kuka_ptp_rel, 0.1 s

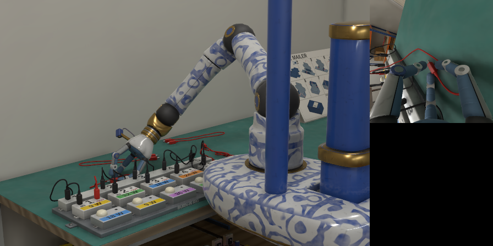R joints 35 64 42 105 30 28 57, 529 169 18, 9 76 -64, -6 -64 -77, 21, tips 0 -19 146, 16 7 146, -17 8 146. Torso joints 490. Base. Camera -845 1162 599, 71 -66 -24, -68 -73 -2

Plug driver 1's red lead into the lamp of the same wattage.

PTP_REL {A1 -0.03, A2 0.18, A3 -0.05, A4 -0.08, A5 -0.03, A6 -0.06, A7 -0.08}
GRIP(14.0)
SET_thumb({thumb_x 0.0, thumb_y 1.1, thumb_z 0.0})
SET_index({index_x -1.0, index_y -1.0, index_z 0.0})
SET_middle({middle_x 1.1, middle_y -0.6, middle_z -0.4})
